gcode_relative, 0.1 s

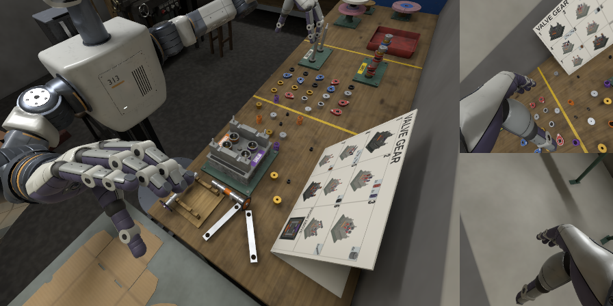R 642 -259 436, 96 -2 -29, 24 62 75, 96, tips 15 -12 123, 21 106 124, 4 106 125, -13 107 122, -28 104 102. L 492 385 326, 0 0 -100, -100 0 0, 96, tips 15 12 123, 21 -106 124, 4 -106 125, -13 -107 122, -28 -104 102. Camera 766 -271 657, -40 44 -80, 80 60 -6

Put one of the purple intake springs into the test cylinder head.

T1 G91 G1 X-1.5 Y2.2 Z-19.9 A1.8 B7.5 C0.1 S96.0
